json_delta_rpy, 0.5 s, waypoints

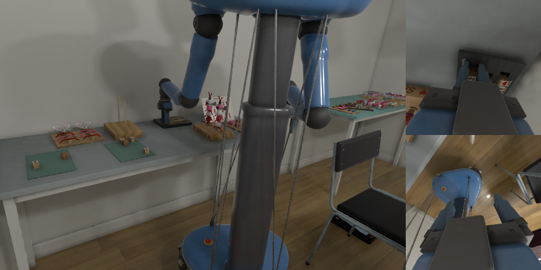R 220 -215 93, 0 0 -100, 0 -100 0, 94. L 508 403 35, -1 0 -100, 89 46 -1, 23. Base. Camera -1047 325 512, 94 -10 -34, -8 -100 6

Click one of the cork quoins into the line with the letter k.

{"right": {"position": {"x": -0.4, "y": -0.7, "z": -0.1}, "rotation": {"roll": 0.0, "pitch": 0.1, "yaw": 0.0}}, "left": {"position": {"x": 0.3, "y": -0.7, "z": 2.6}, "rotation": {"roll": 0.0, "pitch": 0.0, "yaw": -0.2}, "grip": 0.40}, "base": {"forward": -0.1, "left": 0.1, "turn_left": 0.0}}
